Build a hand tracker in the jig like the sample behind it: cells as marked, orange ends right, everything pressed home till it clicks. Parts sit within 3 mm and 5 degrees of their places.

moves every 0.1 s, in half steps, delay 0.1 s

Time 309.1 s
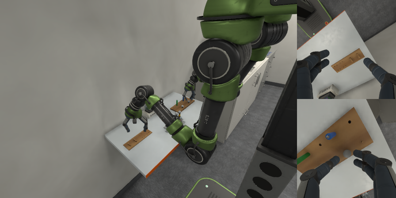C531 R577675531500600500597500524029t500476646i512523647m488523647e619619453 L472637400500600500400500493076t500547645i512454647m488454647e544624351

R500534497t500505500m500495500
R500526497t500505500i500495500m500495500
R499514498t500505500i500495500m500495500
R500506497t500502500i500498500m500499500
Rt500507497i500494498m500495498
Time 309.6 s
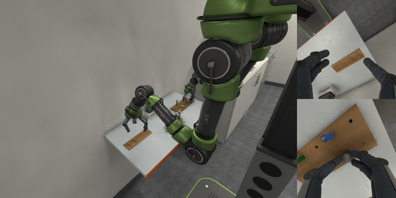C531 R577681531500600500597500525016t500483646i512516647m488517647e619619453 L472637400500600500400500493076t500547645i512454647m488454647e544624351

Rt500503499i500498499m500498499
Rt500508497i500494498m500494498
Rt500512496i500490497m500490497
R500490497t500514494i500488496m500488496
R500476497
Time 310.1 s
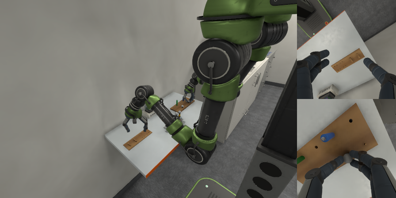C531 R577680531500600500597500525010t500487644i512514646m488513646e619619453 L472637400500600500400500493076t500547645i512454647m488454647e544624351

R495456503i500488495
R487438512
R472428530
R455428547
R449446552
